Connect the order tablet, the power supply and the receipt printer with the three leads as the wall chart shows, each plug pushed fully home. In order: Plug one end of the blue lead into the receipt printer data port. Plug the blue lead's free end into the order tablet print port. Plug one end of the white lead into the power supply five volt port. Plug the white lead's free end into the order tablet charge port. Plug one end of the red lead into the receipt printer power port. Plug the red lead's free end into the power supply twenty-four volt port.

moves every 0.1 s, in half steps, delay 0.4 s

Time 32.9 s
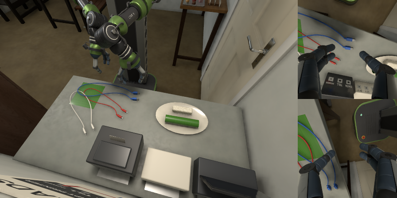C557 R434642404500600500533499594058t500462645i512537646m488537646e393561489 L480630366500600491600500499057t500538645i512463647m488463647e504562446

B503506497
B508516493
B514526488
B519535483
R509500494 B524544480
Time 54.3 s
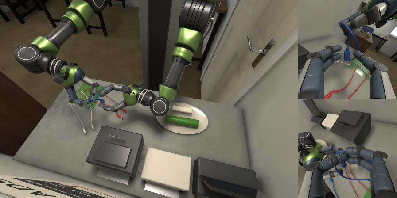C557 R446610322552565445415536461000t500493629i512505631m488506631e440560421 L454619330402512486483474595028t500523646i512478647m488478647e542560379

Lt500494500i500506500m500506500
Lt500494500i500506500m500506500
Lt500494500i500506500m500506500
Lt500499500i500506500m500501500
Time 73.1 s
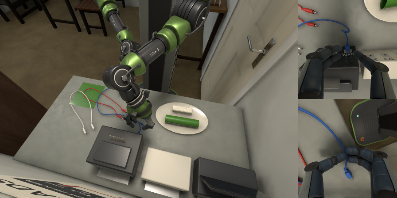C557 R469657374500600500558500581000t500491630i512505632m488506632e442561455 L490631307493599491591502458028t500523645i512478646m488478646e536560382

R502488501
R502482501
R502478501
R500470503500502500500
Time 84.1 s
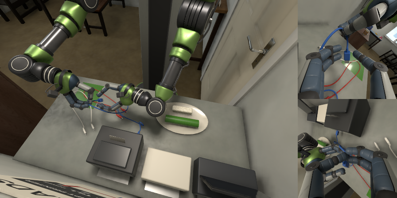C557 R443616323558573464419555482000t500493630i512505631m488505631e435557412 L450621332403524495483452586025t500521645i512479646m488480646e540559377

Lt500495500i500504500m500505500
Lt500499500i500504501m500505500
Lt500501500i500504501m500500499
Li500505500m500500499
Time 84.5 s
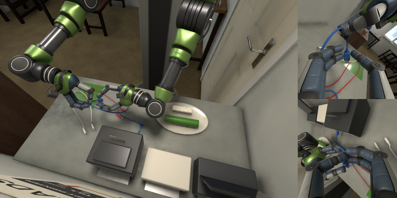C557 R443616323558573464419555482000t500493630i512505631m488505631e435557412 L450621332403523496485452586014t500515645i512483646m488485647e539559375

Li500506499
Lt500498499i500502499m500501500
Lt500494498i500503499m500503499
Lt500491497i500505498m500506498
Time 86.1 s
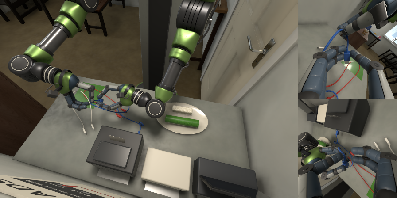C557 R443616323558573464419555482018t500482629i512517630m488517630e435557412 L450621332403523496485452586008t500513645i512489647m488487647e539559375

R481472516499500502500 L538496503483502493500
R473462520494496508500 L568494505468504489500
R477464521486492519500 L595492505455508484500
R483472517476486532500t500492500i500509500m500508500 L612492502444510482500
R485482517469480542500t500487500i500514500m500514500 L616494498438512480500
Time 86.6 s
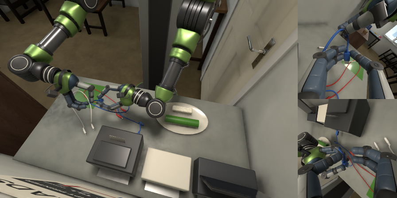C557 R441614323557573463418555482018t500481630i512517631m488517630e435557413 L452621332403525495484455588008t500513645i512489647m488487647e541559377

R488492513464474546500t500488500 L616496493437516478500
R489506512463468547500 L611498490437518478500
R491516509463464547500t500509500i500492500m500491500 L608500485438522477500
R494520508463462547500t500502500i500498500m500499500 L603502484438524477500
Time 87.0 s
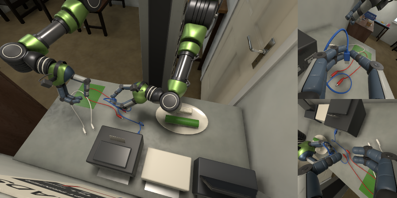C557 R437609326548577458413539471031t500475630i512523631m488523630e437559419 L469620332406532492486484598008t500513645i512489647m488487647e549562390

R495522506464460546500t500504498i500497499m500497499 L601502480439526475500
R498522506465458544500t500505500i500495500m500495500 L598504477440528474500
R498522506467456542500t500495500i500505500m500505500 L596504474441532472500
R498522506468454541500 L594506472444534472500
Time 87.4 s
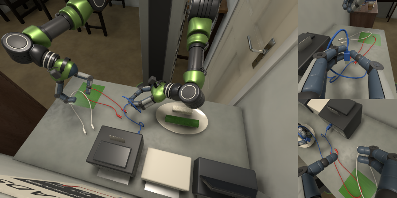C557 R436611327537578450413510451036t500473630i512526631m488526631e440560422 L486620330409539489496518598008t500513645i512489647m488487647e551562397

R496522505471452540500 L594506470445536470500
R495520504472448542500 L591506467448538469500
R498520503473448540500 L589508466450540466500
R496520505475446538500 L589508463453542466500
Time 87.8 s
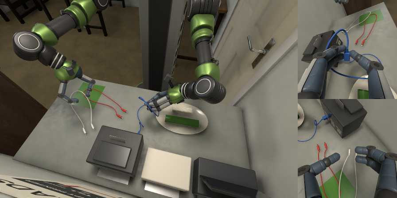C557 R435615328530576442430477433035t500473630i512526631m488526631e442561425 L503621326413549489517550585008t500513645i512489647m488487647e552562400

R498520503477446538500 L588508460455542463500
R498518503480444537500 L588510458458544462500
R498518503483442537500 L586512454461544459500
R496518502484442535500 L585512451465546457500
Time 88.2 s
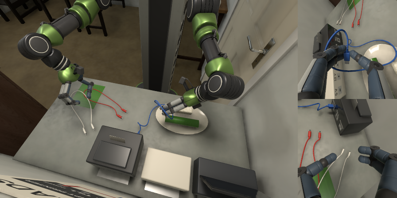C557 R434619328531573439460451422045t500468630i512531631m488531630e444561427 L518623320421560491544567561008t500513645i512489647m488487647e552562400

R496518502487442535500 L583514447469546455500
R496518502487440535500 L581516443473546453500
R496518502490440535500 L579520436475546450500
R499518502491440536500 L577522432479546447500
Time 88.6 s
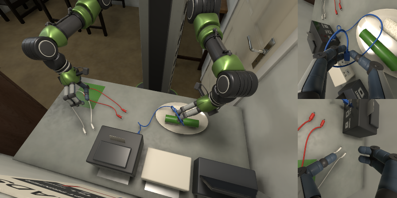C557 R434622328535573441499437422045t500468630i512531631m488531630e445561428 L534625313433574493570565530008t500513645i512489647m488487647e552562397

R499518502494440535500 L572530429483546445500
R499518502497440535500 L566542430487544446500
R497516500498440536500 L548554438489538450500
R497516500500440534500 L525564456493532455500
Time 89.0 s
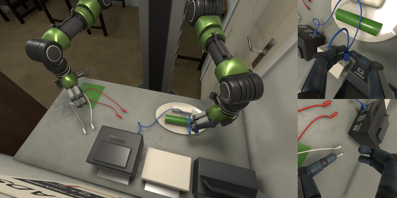C557 R433626328540576449539436434045t500468630i512531631m488531630e445561427 L548628303454589496589546499008t500513645i512489647m488487647e552562392

R497516500501440536500 L506564472496524468500
R499518502504440535500 L496556482497516480500
R499518502506440536500 L494540491
R499520502507440538500 L497522498498502496500
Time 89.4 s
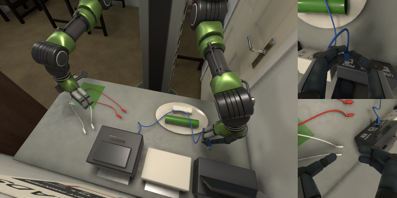C557 R433629329539584462571446455045t500468630i512531631m488531630e446561425 L559636292482598497595517475008t500513645i512489647m488486647e552561384

R500520500509442539500
R500520500510442537500
R502520501512444538500
R502520501513448537500
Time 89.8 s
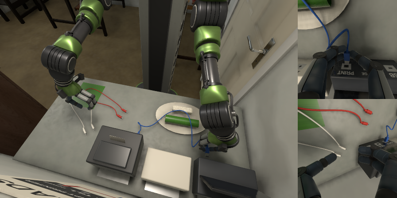C557 R432633329532592478592464484045t500468630i512531631m488531630e446560423 L560645288493600497594506466008t500513645i512489647m488486647e551560378

R502518501511454533500
R502516501510462527500
R500510503507474520500
R499506502
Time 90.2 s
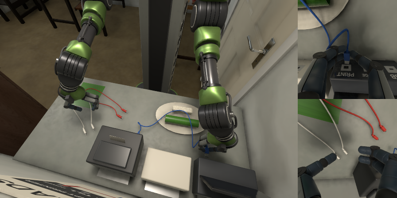C557 R432637329513599494598488519045t500468630i512531631m488531630e448560420 L560646288494600497594505466008t500513645i512489647m488486647e551560378

hold
hold
hold
L496494495500498503500t500491496i500507497m500508497
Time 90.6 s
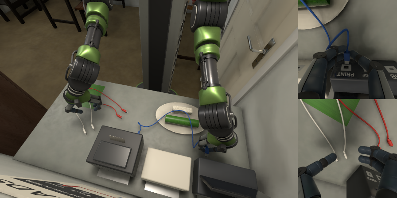C557 R432639329501600500594499535045t500468630i512531631m488531630e449560419 L560646288493600497594505466008t500513645i512489647m488486647e551560378

L495490489t500490496i500508497m500509497
L493490485502496504500
L494494488502496504500
R500498503 L494500491
L498502493
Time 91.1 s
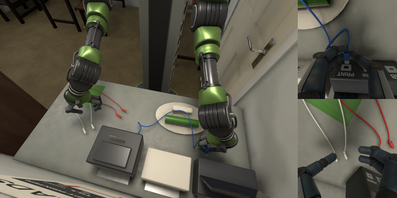C557 R431639329500600500593500536045t500468630i512531631m488531630e450560418 L559646288493600497594505467008t500513645i512489646m488486647e551560377

L499504494
L498504496
L498502496
L498500496
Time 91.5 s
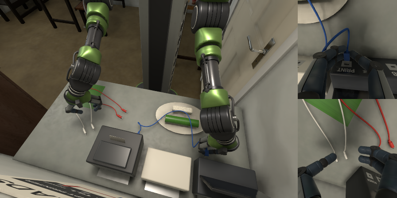C557 R431639329500600500593500536045t500468630i512531631m488531630e450560419 L558645286491600498595508469008t500513645i512489646m488487647e551559374

L498498496
L498498496
L498498496
hold
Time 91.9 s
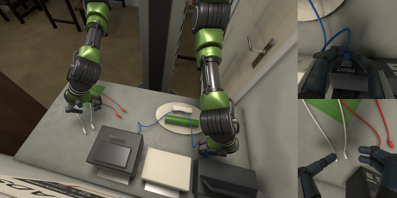C557 R432639329500600500593500536045t500468630i512531631m488531630e450560419 L558646284491600498595508469008t500513645i512489647m488486647e550559373

hold
L499498494499502502500t500488495i500510496m500510496
L499498492t500486494i500512495m500513495
L497498490499504502500t500485494
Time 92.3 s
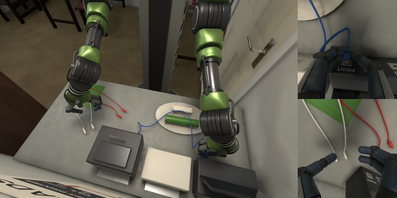C557 R432639329500600500593500536045t500468630i512531631m488531630e450560419 L558646284491600498595508469008t500513645i512489647m488486647e550559372

L498498489499506502500
L497498488
L496498485499504502500
L495496484499504502500
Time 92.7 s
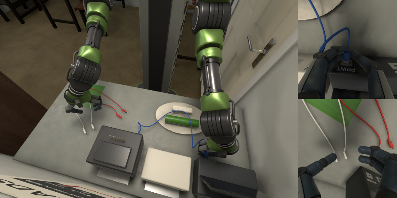C557 R432639329500600500593500536045t500468630i512531631m488531630e450560419 L558646284490600498594509468007t500513645i512490646m488487647e550559372

L494496481
L494496478499504502500
L493496475
hold
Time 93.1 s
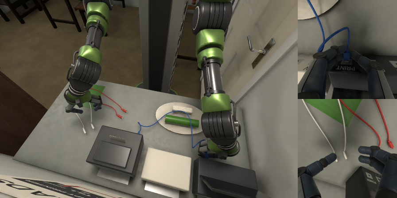C557 R432639329500600500593500536045t500468630i512531631m488531630e450560419 L558646283490599499593509465007t500512645i512489646m488487647e551558370

hold
L496496492
L498496499
hold
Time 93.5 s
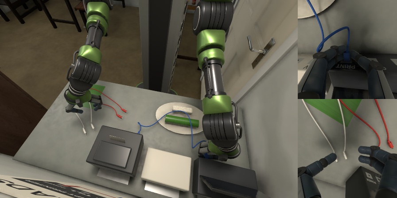C557 R432639329500600500593500536045t500468630i512531631m488531630e450560418 L558646281489599500593510464007t500512645i512489647m488487647e550557368

L498498499
hold
hold
hold
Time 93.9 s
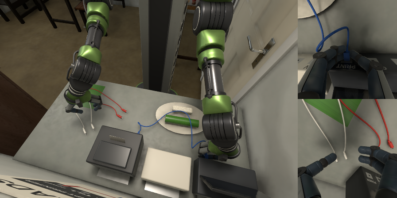C557 R432639329500600500593500536045t500468630i512531631m488531630e450560418 L558646281489599499593510463007t500512645i512489647m488487647e550558369

hold
R495518504500506500500t500508500i500491500m500492500 Lt500488494i500511495m500511495
R491538506500514500500t500511500i500488500m500488500 Lt500497498i500502498m500503498
R487554508500520500500t500501500i500499500m500499500 Lt500507500i500492499m500494499
R489560509500524500500t500503498i500498499m500497499 L500494497t500510501i500489500m500491500
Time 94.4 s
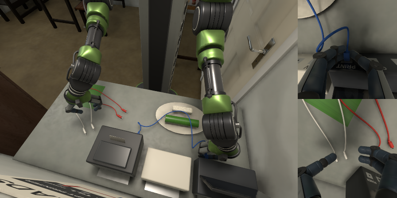C557 R432639329500600500593500536045t500468630i512531631m488531630e450560419 L558646282489599499593510463007t500512645i512489647m488487647e551558369

R492554507500518500500t500502500i500499500m500499500 L502478501t500511501i500489500m500491500
R496542505t500505499i500496499m500496499 L506460509t500506501i500494501m500495501
R499530504t500505499i500495499m500496499 L508446516
R500520503t500502500i500497500m500497500 L510442517
